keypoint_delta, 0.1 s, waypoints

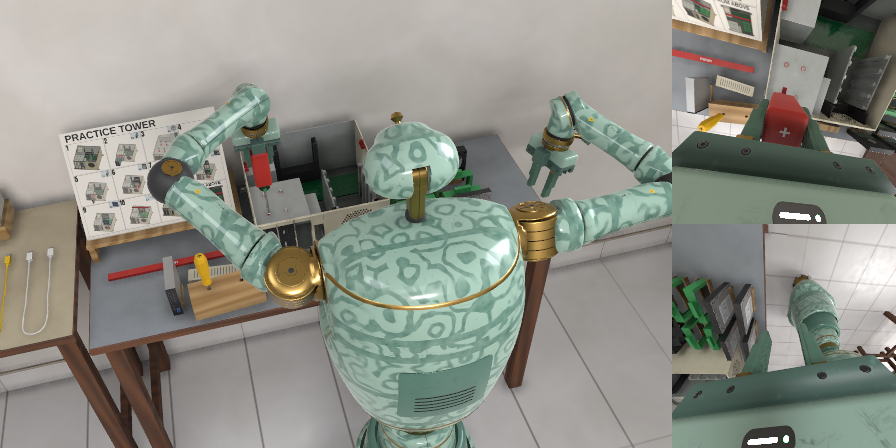R 421 1158 1263, -18 98 -10, 52 1 -86, 38. L -254 1111 1353, -5 98 21, 98 0 22, 42. Base. Camera 2238, -4 70 71, 100 6 0

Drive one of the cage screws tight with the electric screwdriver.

R500500500 L500505502490502495510502499 B500500500
